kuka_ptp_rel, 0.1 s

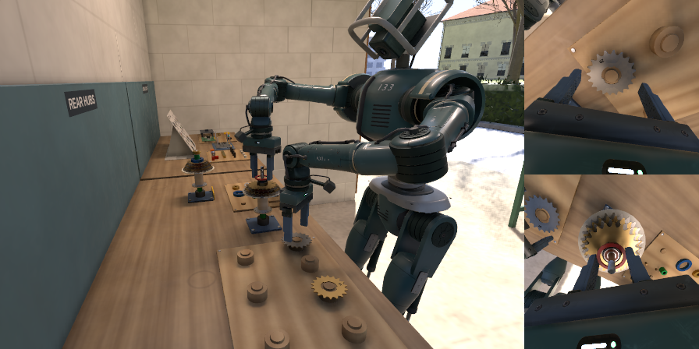R joints 98 16 -101 87 98 -82 25, 473 -19 166, 0 1 -100, 71 -71 0, 44. L joints 77 41 -94 107 76 -81 23, 419 151 56, 0 0 -100, 71 71 0, 93. Torso joints 467. Base. Camera 682 866 453, -22 -93 -30, -97 24 -2

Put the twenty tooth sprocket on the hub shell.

R: PTP_REL {A1 0.15, A2 -0.02, A3 -0.95, A4 0.35, A5 -0.10, A6 1.04, A7 0.26}
R: GRIP(33.9)
L: PTP_REL {A1 -0.69, A2 -0.15, A3 -0.37, A4 -0.36, A5 -0.74, A6 0.66, A7 0.01}
